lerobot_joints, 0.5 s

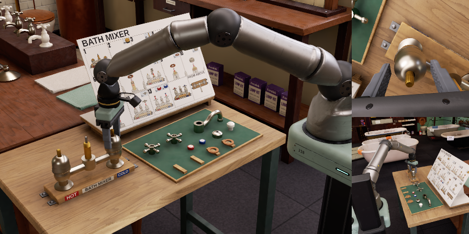R joints 29 58 -24 67 23 60 1, 533 -439 935, 0 -1 -100, 82 57 0, 62. Torso joints 583. Base. Camera 1186 677 1680, -56 -69 -47, -77 64 -1
{"j1.pos": 28.8, "j2.pos": 57.6, "j3.pos": -24.2, "j4.pos": 66.9, "j5.pos": 23.3, "j6.pos": 59.8, "j7.pos": 0.5, "grip.pos": 56, "t1.pos": 582.6, "forward.pos": 0.0, "left.pos": 0.0, "turn_left.pos": 0.0}

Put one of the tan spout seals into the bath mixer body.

{"j1.pos": 27.3, "j2.pos": 47.0, "j3.pos": -25.5, "j4.pos": 78.6, "j5.pos": 21.4, "j6.pos": 59.2, "j7.pos": -1.0, "grip.pos": 48, "t1.pos": 582.5, "forward.pos": 0.1, "left.pos": -0.1, "turn_left.pos": 0.0}
